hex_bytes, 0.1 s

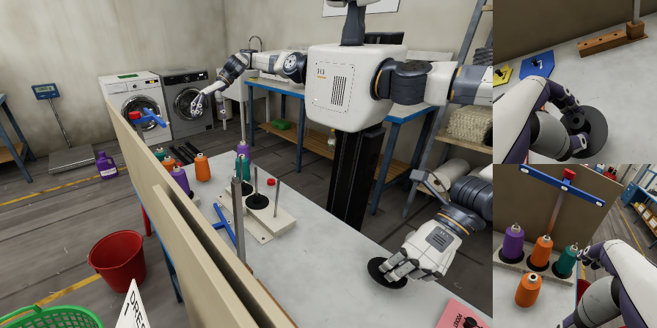R -157 298 933, -8 94 -32, -90 -21 -38, 96, tips 15 -12 123, 21 106 124, 4 106 125, -13 107 122, -28 104 102. L 298 474 359, -30 93 20, 72 9 69, 21, tips 15 -29 124, 24 -65 125, 7 -66 125, -10 -40 61, -21 -40 55. Camera 535, -2 49 87, 100 4 0

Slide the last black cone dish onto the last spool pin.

8008008008008008000008008008008008008008008008008008008008008008009107DE7C67E380784FEFF7FB7F37FE8008008008008008008017FB7F07FE7F97F3
